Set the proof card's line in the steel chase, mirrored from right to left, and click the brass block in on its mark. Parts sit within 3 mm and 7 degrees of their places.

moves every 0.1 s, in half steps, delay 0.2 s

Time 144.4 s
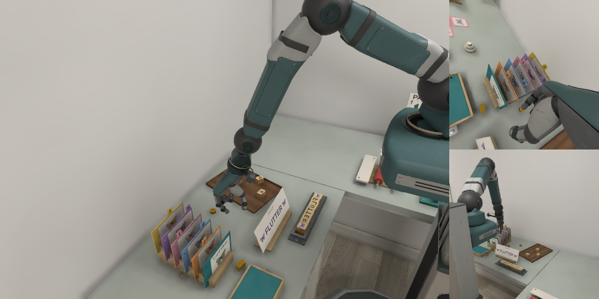C532 R497668427535593486410537522025t515519624i515575625m506543574e548532428

R501560516497514494500
R501538504500504500500
R501520501
R501508501
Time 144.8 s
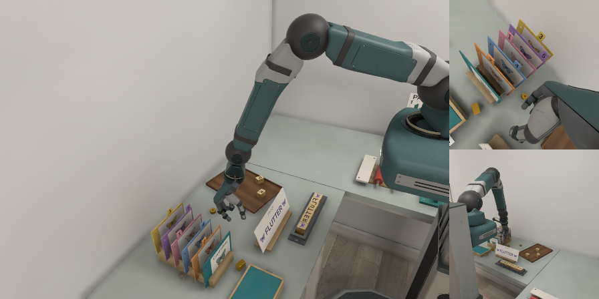C532 R497681431539589477418545535025t515519624i515575625m506543574e544543431

hold
hold
R500500500
hold
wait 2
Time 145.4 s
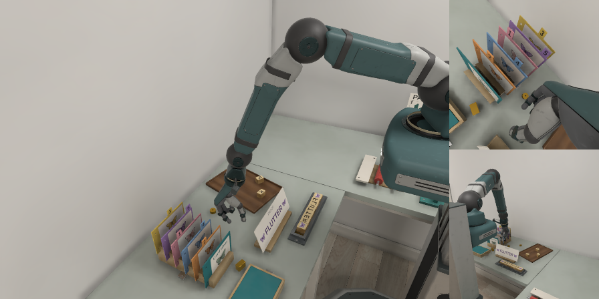C532 R497683431538590477417544535025t515519624i515575625m506543574e543545431

R501484499
R503466497500498500500
R510444493503494503500
R521428484504484507500
R539430460509462519500
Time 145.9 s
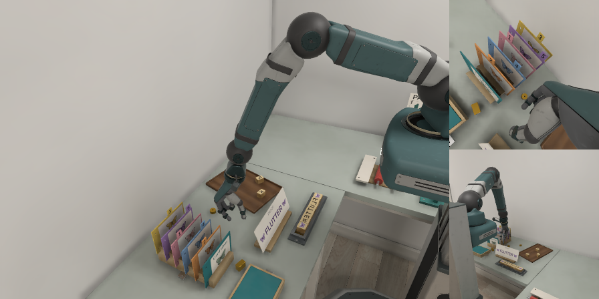C532 R497678431538590478417544534025t515519624i515575625m506543574e544542431

R551442437516440529500
R543474426522426537500
R524506425526422538500
R498544426529426538500
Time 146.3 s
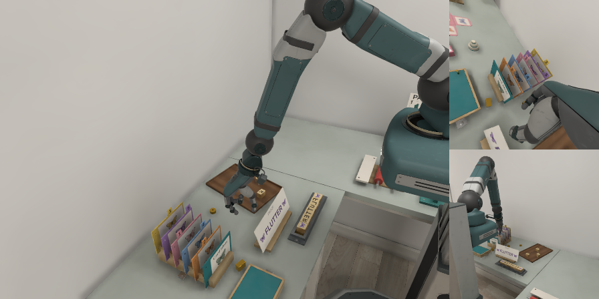C532 R506665420523597501403523501025t515519624i515575625m506543574e552525423

R481570428528432537500
R475586442521452529500
R476594462513470518500
R484584479507486510500
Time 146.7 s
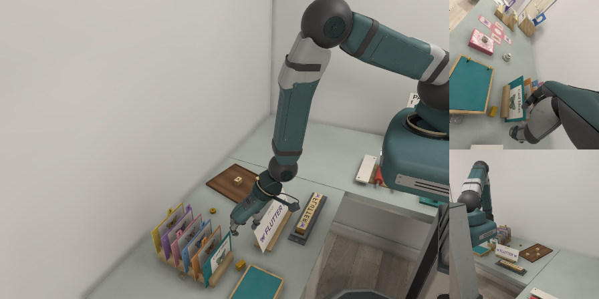C532 R502677408492597524409503458025t515519624i515575625m506543574e546538412

R492564491501494504500
R497540494
R499520496
R499508499
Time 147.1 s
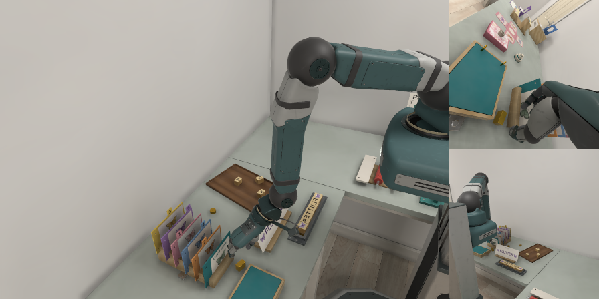C532 R499691405486595526413501452025t515519624i515575625m506543574e541552410

R500502500
hold
hold
hold
R500514500501498501500i500499500
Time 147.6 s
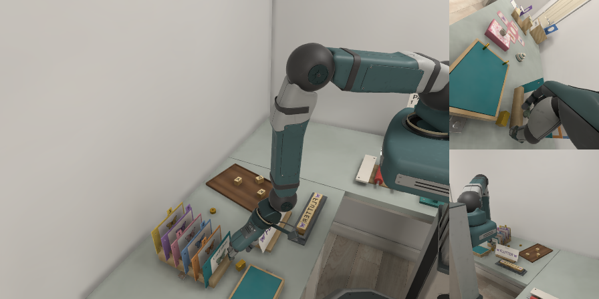C532 R499692405486595526412500452025t515519624i515575625m506543574e541553410

R503528500
R503538500501498501500
R500538500
R500534500
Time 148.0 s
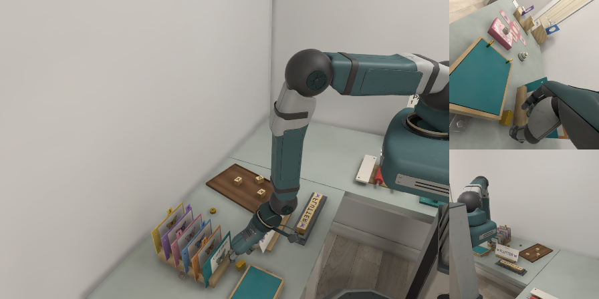C532 R500697405485595527413500451025t515519624i515574625m506543574e540558410

R500528500
R500518500
R500510500
hold
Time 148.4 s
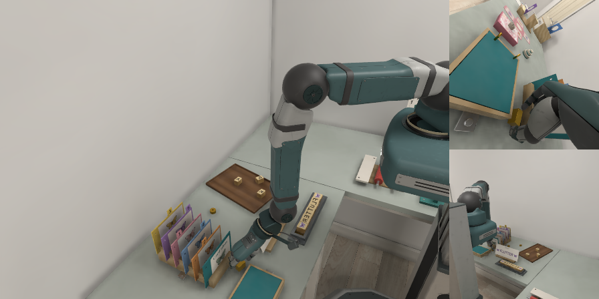C532 R499703405485595527413500450025t515519624i515574625m506543574e539564409

hold
hold
R501488499501498501500
R503472500504496502500
R504456499512484508500
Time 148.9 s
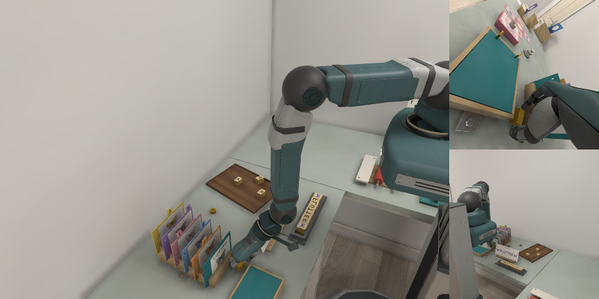C532 R500703405484595527413500450025t515519624i515574625m506543574e539564409

R504448499520472517500
R504458499525470518500
R504474499522474515500
R501492499514484509500
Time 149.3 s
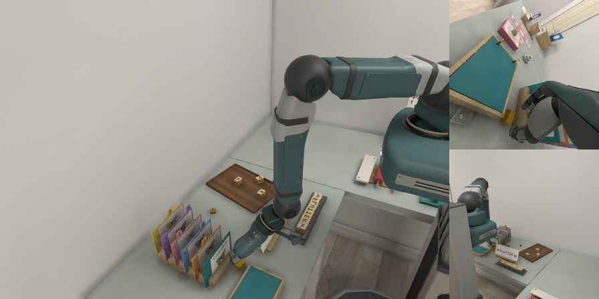C532 R500694405473590534421499439025t515519624i515574625m506543574e540557408

R501504499
R500506500501498501500
hold
hold
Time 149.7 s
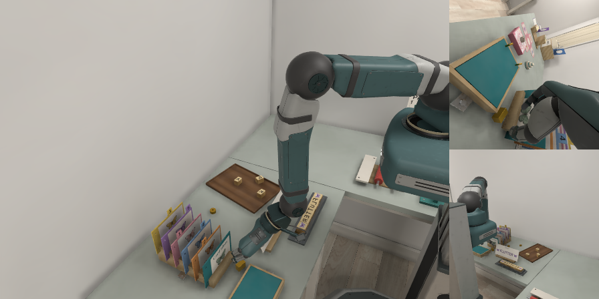C532 R500692405464585538428500431025t515519624i515574625m506543574e540557408

hold
hold
R504482504499502499500
R510464508495508494500
R519442521485522486500
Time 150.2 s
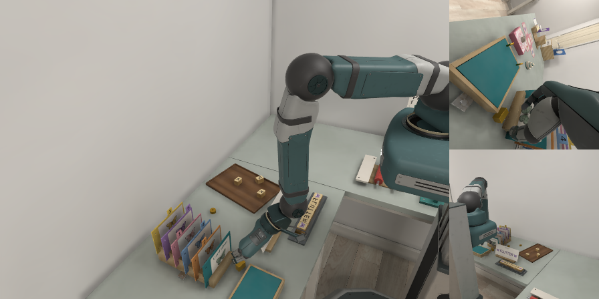C532 R500692405464585538428500431025t515519624i515574625m506543574e540558408

R524426535476538476500
R520414552468556464500
R514408563461572457500
R499412568460582455500
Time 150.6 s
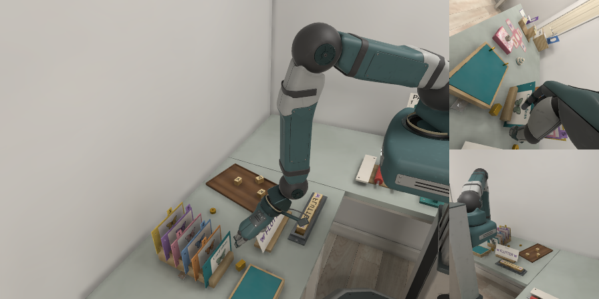C532 R505680410482593532416502447025t515519624i515574625m506543574e543544411

R484426569463586456500
R464458570467590457500
R453498570472586460500
R453550556482564471500
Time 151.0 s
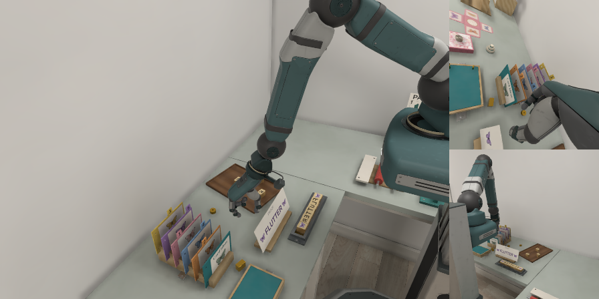C532 R505663422524597502403524500025t515519624i515574625m506543574e553524422

R466586536491538481500
R482590519495518491500
R494568508499508499500
R498542504
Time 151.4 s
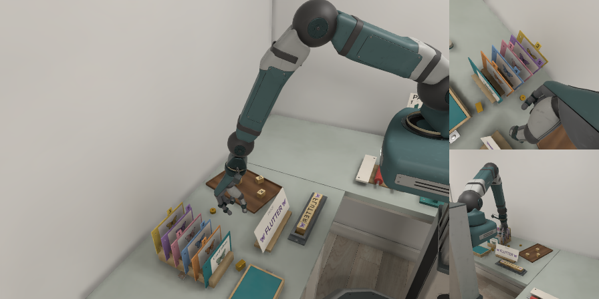C532 R497676430539589477417544534025t515519624i515574625m506543574e545540430

R500522503
R500510500
R500502500
hold
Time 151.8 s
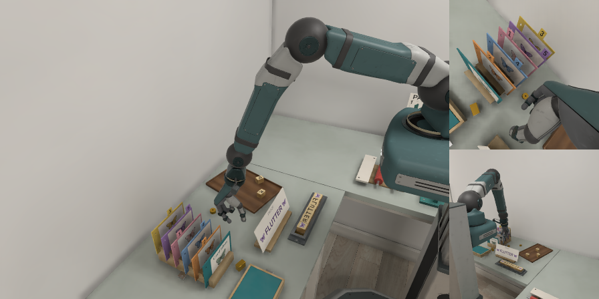C532 R497683431538590477417544535025t515519624i515574625m506543574e543545431

hold
hold
R501484499
R503466497500498500500
R510444493503492503500
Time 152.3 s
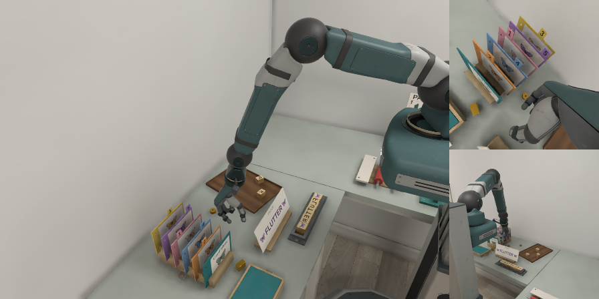C532 R497682431538590477417544535025t515519624i515574625m506543574e543544431

R521430484504484507500
R537430461509462519500
R553444439517440528500
R545474427524426535500
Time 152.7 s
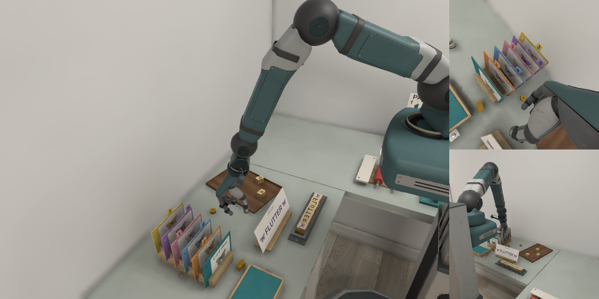C532 R501669427534593485410536524025t515519624i515574625m506543574e549530428

R525506423526422538500
R498542426529426538500
R481568428528432537500
R473588443521452529500
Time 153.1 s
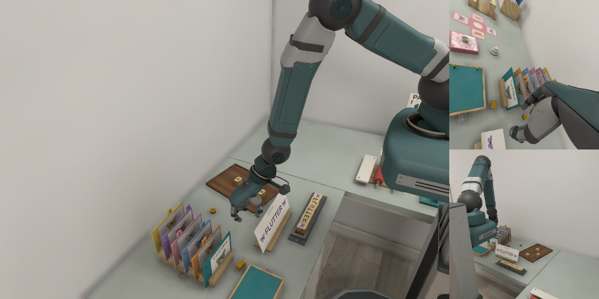C532 R505669414506599516404510475025t515519624i515574625m506543574e550528417

R476594462513470518500
R484584479507486510500
R492564491
R497540494
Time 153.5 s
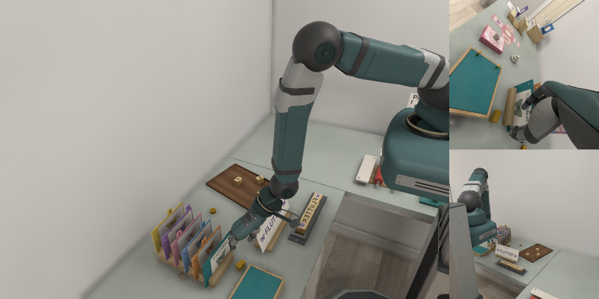C532 R500686406486595527412501452025t515519624i515574625m506543574e542547410

R499520496500500500500
hold
R500502500
hold
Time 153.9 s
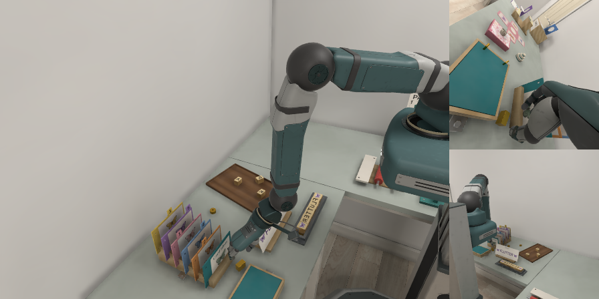C532 R500692405486595526413501451025t515519624i515574625m506543574e541553410

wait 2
R501504499505492506500
R504508499512482511500
R506516497519474515500
R506524497523472517500
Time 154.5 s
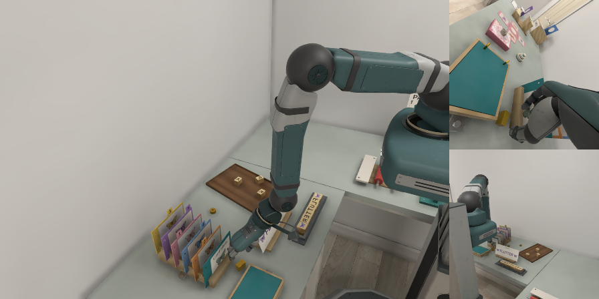C532 R500693405482594528415499448025t515519624i515574625m506543574e540555409

R504534499520476517500
R504538499515482511500
R501534499508490506500
R501528499503496503500
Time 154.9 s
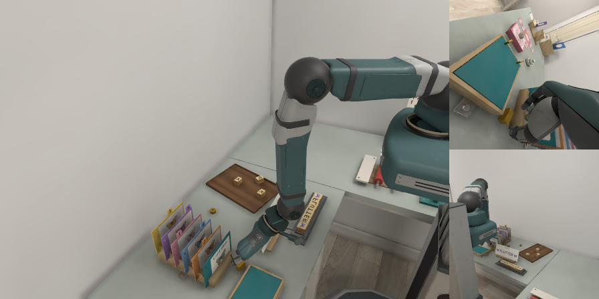C532 R500698405466587537425499433025t515519624i515574625m506543574e539564408

R500520500501498501500
R500512500
R500504500
hold
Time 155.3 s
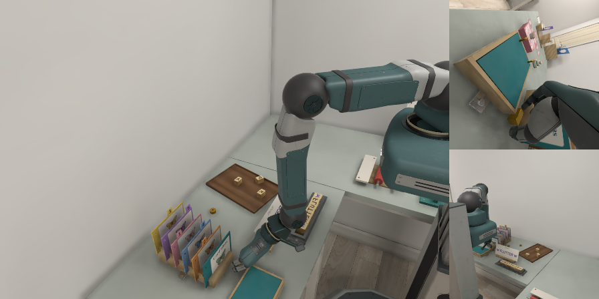C532 R500703405463585538428500431025t515519624i515574625m506543574e539568407

hold
R500490500
R500478500
R500462500
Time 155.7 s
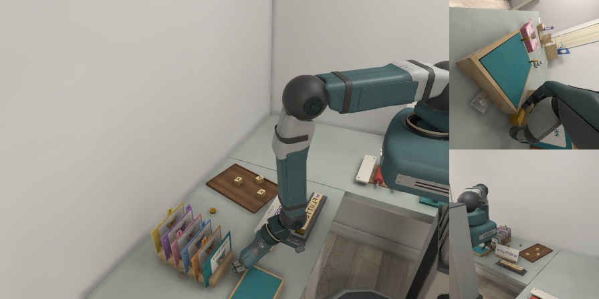C532 R500704405463585538428500431025t515519624i515574625m506543574e539569407

R501452501
R500452500
R500462500
hold
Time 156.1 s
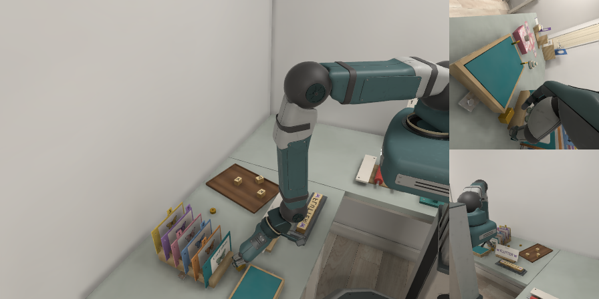C532 R500695405463585538428500431025t515519624i515574625m506543574e539562407

R499498501
hold
hold
hold
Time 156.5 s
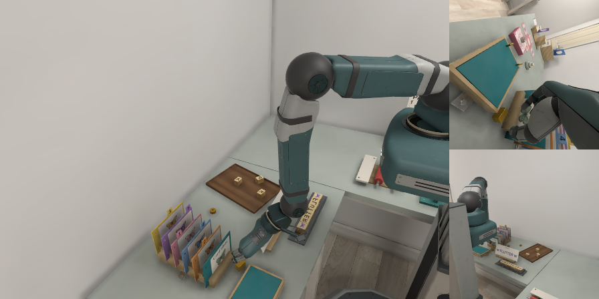C532 R500692405463585538428500431025t515519624i515574625m506543574e540557408

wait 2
R500514500
R500528500
R500538500
R500538500
R503534500
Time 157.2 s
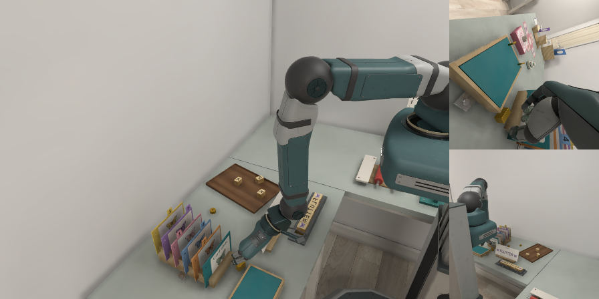C532 R500695405463585538428500431025t515519624i515574625m506543574e540560408

R503528500
R500518500
R500512500
hold
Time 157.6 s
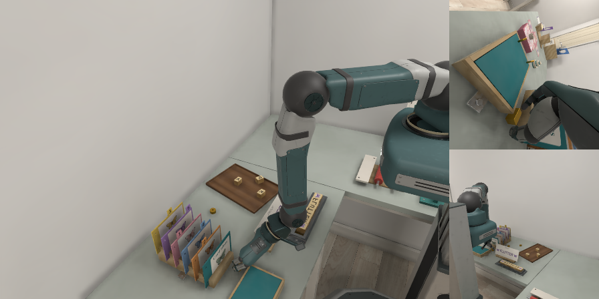C532 R500703405463585538428500431025t515519624i515574625m506543574e539568407

hold
hold
Rt500510500i500490500
Rt500504500i500496500
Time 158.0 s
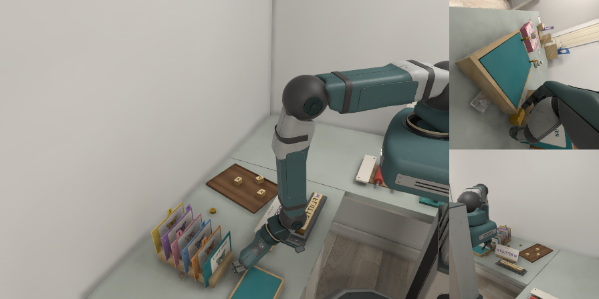C532 R500704405463585538428500431025t515519624i515574625m506543574e539569407

Rt500503500i500496500
Rt500504500i500501500
Rt500504500
Rt500505500
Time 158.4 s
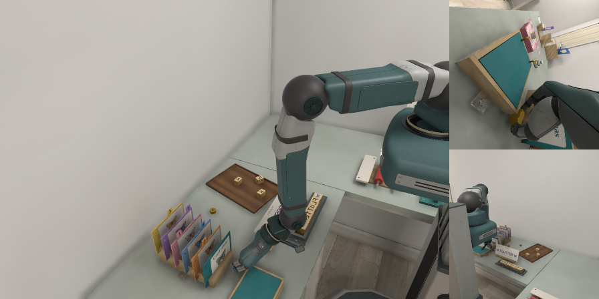C532 R500704405463585538428500431017t515524624i515569625m507543574e539569407

Rt500503499i500494499
Rt500507498i501489498m500500497
Rt501511496i502485496
Rt501512497m500500497
R500492500t501513497i502487497m500500497
